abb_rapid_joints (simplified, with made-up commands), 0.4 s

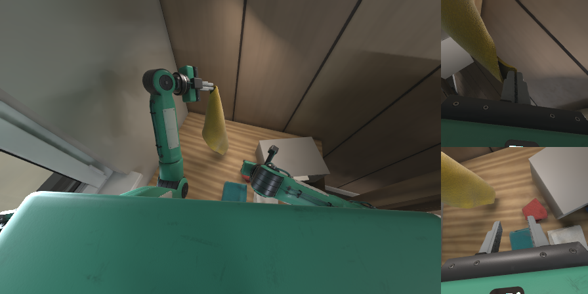R joints 19 34 -63 140 -3 -100 81, 399 -118 1127, 61 2 -79, -17 -97 -15, 45. L joints 28 -8 -2 118 31 -94 98, 628 72 1336, 61 -63 -48, 68 10 73, 2. Torso joints 926. Base. Head 3 58. Camera 124 3 1703, 53 3 -85, 5 -100 0
T_ROB_R: MoveAbsJ [19.1,34.4,-63.3,139.6,-2.5,-100.1,81.0], v10, fine, tool0;
T_ROB_R: g_MoveTo 45.2;
T_ROB_L: MoveAbsJ [27.6,-8.0,-2.1,118.0,30.7,-94.0,98.3], v10, fine, tool0;
T_ROB_L: g_MoveTo 2.4;
Set_torso [926.4];
Set_base [0.0,0.0,0.0];
Set_head [3.0,58.0];

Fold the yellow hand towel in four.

T_ROB_R: MoveAbsJ [19.1,34.4,-63.3,139.6,-2.5,-100.2,81.0], v10, fine, tool0;
T_ROB_L: MoveAbsJ [27.3,-9.0,-2.3,118.6,27.8,-94.1,113.4], v10, fine, tool0;
T_ROB_L: g_MoveTo 0.0;
Set_base [0.0,0.1,0.0];
Set_head [2.8,57.9];
